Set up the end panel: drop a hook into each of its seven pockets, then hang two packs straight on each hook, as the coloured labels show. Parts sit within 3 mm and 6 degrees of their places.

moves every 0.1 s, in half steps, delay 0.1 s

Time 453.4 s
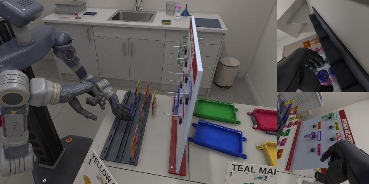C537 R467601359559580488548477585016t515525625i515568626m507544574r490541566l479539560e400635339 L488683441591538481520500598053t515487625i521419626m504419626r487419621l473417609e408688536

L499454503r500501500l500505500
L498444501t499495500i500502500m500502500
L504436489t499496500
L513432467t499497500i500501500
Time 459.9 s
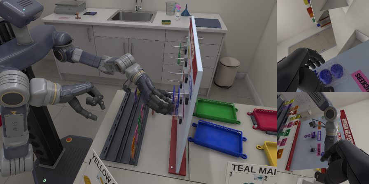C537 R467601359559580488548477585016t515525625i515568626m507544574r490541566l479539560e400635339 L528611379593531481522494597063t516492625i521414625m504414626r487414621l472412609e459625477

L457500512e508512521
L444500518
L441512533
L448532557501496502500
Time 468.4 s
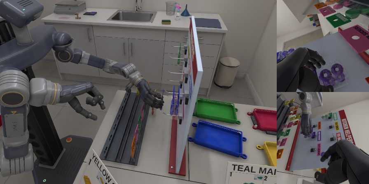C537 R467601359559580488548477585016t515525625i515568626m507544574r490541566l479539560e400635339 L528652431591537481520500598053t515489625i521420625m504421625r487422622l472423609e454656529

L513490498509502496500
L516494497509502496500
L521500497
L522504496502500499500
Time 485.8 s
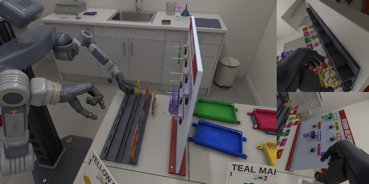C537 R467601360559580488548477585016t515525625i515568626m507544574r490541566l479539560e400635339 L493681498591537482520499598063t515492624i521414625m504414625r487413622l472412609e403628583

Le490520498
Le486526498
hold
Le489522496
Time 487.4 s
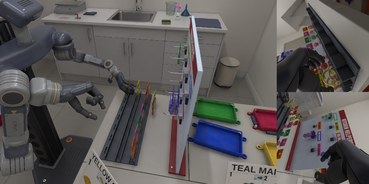C537 R467601360559580488548477585016t515525625i515568626m507544574r490541566l479539560e400635339 L493681498591537482520499598063t515492624i521414625m504414625r487413622l472412609e387660572

hold
hold
hold
L508502498498500501500
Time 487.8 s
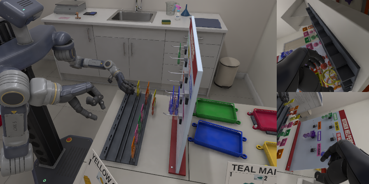C537 R467601359559580488548477585016t515525625i515568626m507544574r490541566l479539560e400635339 L493681498591537482520499598063t515492624i521414625m504414625r487413622l472412609e385668567

L515506495
L520508495
L521508497
L518506496
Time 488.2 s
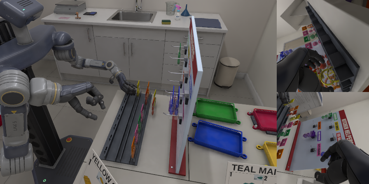C537 R467601360559580488548477585016t515525625i515568626m507544574r490541566l479539560e400635339 L496682497591538482520500598063t515492624i521414625m504414625r487413622l472412609e388668567

L514504497
L506502499
hold
hold
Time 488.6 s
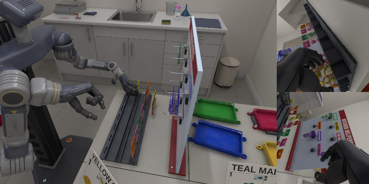C537 R467601360559580488548477585016t515525625i515568626m507544574r490541566l479539560e400635339 L499683496591538482520500598063t515492624i521414625m504414625r487413622l472412609e392669567

hold
hold
L499500498
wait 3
Lt500495500i500505500m500505500r500505500l500503500
hold
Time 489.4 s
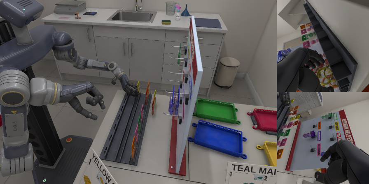C537 R467601360559580488548477585016t515525625i515568626m507544574r490541566l479539560e400635339 L499684496591538482520500598063t515492624i521414625m504414625r487413622l472412609e392669566

Li500505500m500505500r500505500
Lt500496500i500501500m500501500l500503499
Lt500493500i500503500m500501500r500505500l500506500
hold
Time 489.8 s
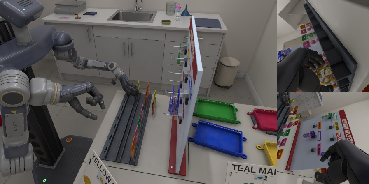C537 R467601360559580488548477585016t515525625i515568626m507544574r490541566l479539560e400635339 L499684496591538482520500598054t515488624i521419625m504419625r487419622l473417609e392669566

L498490501t500493500i500504500m500503500r500501500l500504500
L498474501t500493499r500501500l500503500
L497458499
L497446499t499495500i500502500m500501500l500499500
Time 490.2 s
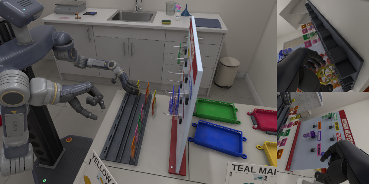C537 R467601360559580488548477585016t515525625i515568626m507544574r490541566l479539560e400635339 L499680496591538482520500598051t516486625i521420626m504420626r487420622l472421609e393667568

L505438491t499497500
L514432473t499498500i500501500
L522428458
L528424448t499498500m500500499e587450509
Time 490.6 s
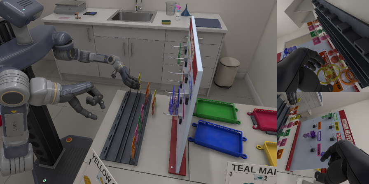C537 R467601360559580488548477585016t515525625i515568626m507544574r490541566l479539560e400635339 L501668493591538482520500598052t515487625i521420626m504420626r487420622l473420609e400659573

L529422441t499498500e592450497
L531422440i500500499e593446490
L531422440e591448480
L529422441t500495499i500501500m500501500e585448474
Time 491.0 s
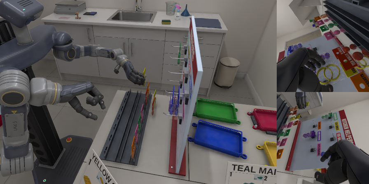C537 R467601360559580488548478585016t515525625i515568626m507544574r490541566l479539560e400635339 L509650479591538482520499598053t515487625i521419625m504419625r487420622l473420609e420647574

L529420441t500493499i500503500m500502500e579444470
L530420443e574444464
L530422443t500495500e568444458
L529422441t500497500i500502500m500501500e565444451
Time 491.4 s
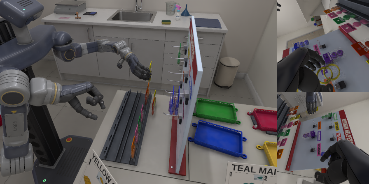C537 R467601360559580488548477585016t515525625i515568626m507544574r490541566l479539560e400635339 L516632466591538481520500598052t515486624i521420625m504420625r487420622l473420609e438634567

L529422441t500498500i500501500e559444447
L529422441e552442446
L532430447t499498500
L536444456499500498500t499499500
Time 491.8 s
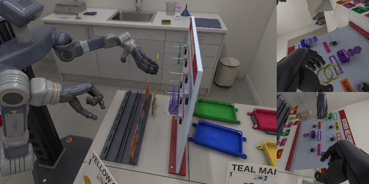C537 R467602359559580488548477585016t515525625i515568626m507544574r490541566l479539560e400635339 L523616453591538481520500598052t515487624i521420625m504420625r487420622l473420609e451621555

L537462471i500500501
L533482486t500498500
L522496496t500496500i500501500
L509500500t500494499i500503499
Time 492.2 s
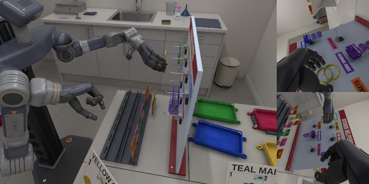C537 R467602359559580488548477585016t515525625i515568626m507544574r490541566l479539560e400635339 L530609447591538481520500598053t515488625i521419626m504420625r487420622l473420609e457615546

Lt500493499
Lt500494500m500502500
Lt499496500i500502500
Lt499497500i500501500m500501500
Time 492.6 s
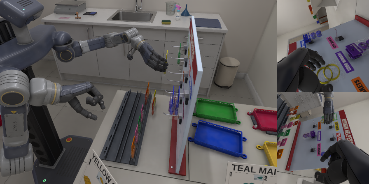C537 R467601359559580488548477585016t515525625i515568626m507544574r490541566l479539560e400635339 L531609447591537481520500598052t515486624i521420625m504420625r487420622l473420609e457616545

L499500503t499498500
L510502502501502497500
L520504499t500499500
L521506498501502497500
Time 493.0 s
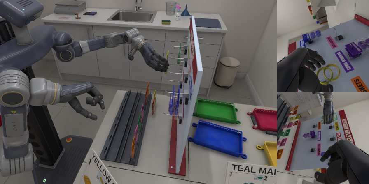C537 R467601359559580488548477585016t515525625i515568626m507544574r490541566l479539560e400635339 L532610447591537481521500598052t515487625i521419625m504420625r487420622l473420609e458616545

L521508497t500498500
L522506496t500496500
L525506497
L527502496t500495499
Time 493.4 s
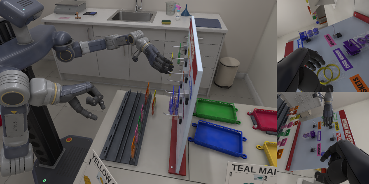C537 R467601359559580488548477585016t515525625i515568626m507544574r490541566l479539560e400635339 L539612446591536480522499598053t515487625i521419625m504420625r487420622l473420609e459618542

L529500495t500496499
L529500495t500497500
L522502496
L513502498t499498500
